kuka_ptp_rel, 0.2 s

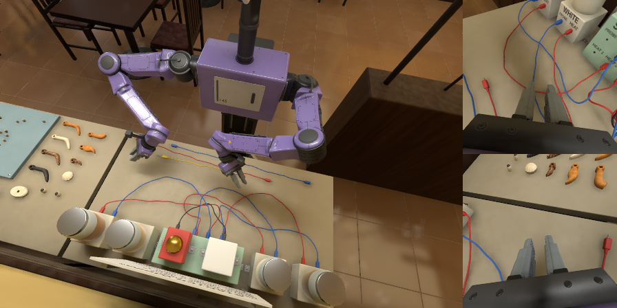R joints 65 85 84 136 -113 -118 -15, 380 -427 89, 30 -64 -71, -91 -42 -1, 21. L joints 102 9 63 116 -60 -131 20, 411 87 133, 45 55 -70, 74 -67 -5, 21. Torso joints 819. Base. Camera 745 72 993, -47 -6 -88, -21 98 5

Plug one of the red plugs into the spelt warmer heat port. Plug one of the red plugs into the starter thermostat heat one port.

R: PTP_REL {A1 -0.42, A2 0.24, A3 -1.13, A4 0.97, A5 7.41, A6 -7.10, A7 12.12}
L: PTP_REL {A1 0.23, A2 0.19, A3 -3.17, A4 2.51, A5 1.54, A6 2.31, A7 7.14}
